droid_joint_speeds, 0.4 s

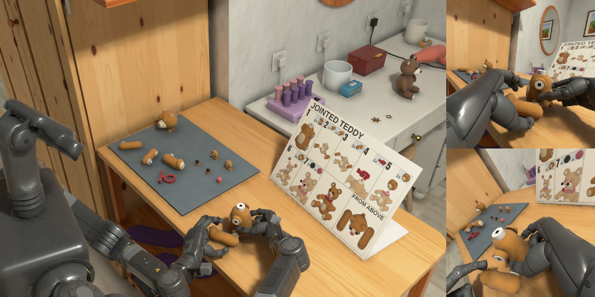R joints 64 25 -61 64 126 -52 -4, 551 18 45, -48 77 -42, 84 54 1, 29, tips 15 18 124, 16 77 126, 6 45 63, -10 43 56, -22 42 51. L joints 35 -3 -72 94 -68 -114 118, 466 10 42, 87 14 -46, -17 -81 -56, 65, tips 15 -7 124, 24 -87 125, 6 -87 125, -10 -40 66, -22 -39 59. Torso joints 211. Base. Camera 27 -764 1028, 40 69 -61, 86 -51 -1

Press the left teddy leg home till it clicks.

[-0.01, 0.00, 0.00, 0.00, 0.00, 0.00, -0.01, 0.85, -0.002, -0.015, 0.006, -0.001, 0.015, 0.004, 0.000, 0.000, 0.000, 0.000, 0.000, 0.000, 0.000, 0.000, 0.000, -0.02, 0.01, 0.07, -0.03, -0.03, 0.07, -0.01, 0.32, 0.000, 0.000, 0.000, 0.000, 0.000, 0.000, 0.000, 0.000, 0.000, 0.000, 0.000, 0.000, 0.000, 0.000, 0.000, 0.001, 0.000, 0.000, 0.000]
